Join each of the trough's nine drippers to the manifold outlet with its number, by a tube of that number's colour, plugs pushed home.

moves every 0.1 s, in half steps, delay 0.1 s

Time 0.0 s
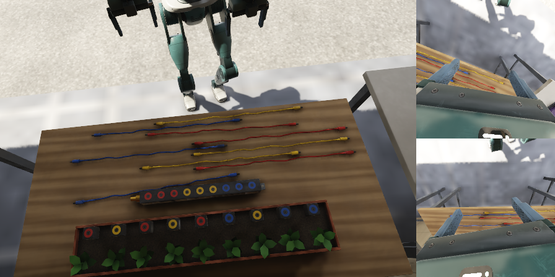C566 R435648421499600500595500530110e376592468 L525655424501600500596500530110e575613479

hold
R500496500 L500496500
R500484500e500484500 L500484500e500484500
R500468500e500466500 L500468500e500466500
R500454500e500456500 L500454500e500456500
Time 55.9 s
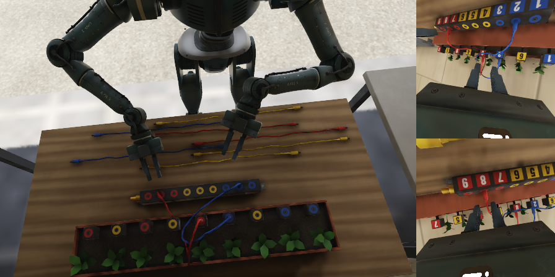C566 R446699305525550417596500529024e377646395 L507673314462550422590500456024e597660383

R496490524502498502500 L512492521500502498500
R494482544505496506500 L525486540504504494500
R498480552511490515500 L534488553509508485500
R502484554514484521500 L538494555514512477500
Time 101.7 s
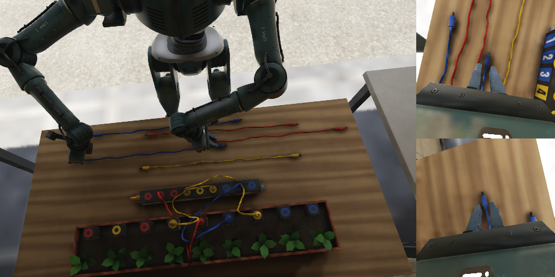C566 R364715330450587495491500600019e348634385 L498714341550587505510500400019e537638357

R484530497 L520530496
R490524497 L512524499
R496518498 L506520500
R498516500 L504516500
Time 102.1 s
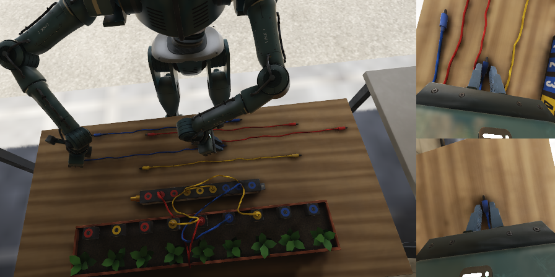C566 R361721329450587495490500599019e349636385 L502720340550587506511500401019e540641358

hold
hold
R498504500500500500481 L502504500500500500481
R498502500 L502502500
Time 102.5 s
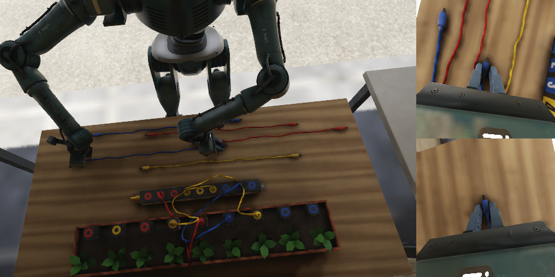C566 R361722329450587494490500599019e349637385 L502721340550587505511500401019e540642358

R498502500500500500500
hold
L500502500
R500498498 L500498500
R506480498 L498480498
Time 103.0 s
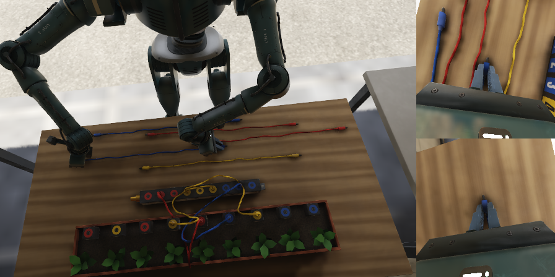C566 R361722329450587495490500599011e349637385 L503721340550587505511499401012e540642358

R518458501 L496456494500498500500
R544440503498504494500 L505434488496494506500e525458492
R566432503495506488500 L514424479491492511500
R576438502492510479500 L522428474485486515500
